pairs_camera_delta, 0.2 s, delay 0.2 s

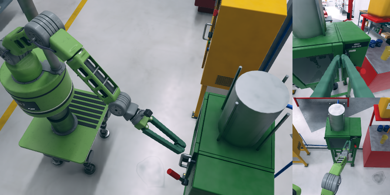R 143 213 1098, 78 59 20, -38 71 -59, 0. Camera 2217, -2 -56 -83

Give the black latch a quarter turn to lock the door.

position x=-29 y=+24 z=+5 rotation rx=-2.8 ry=+11.5 rz=-13.1 grip=+36
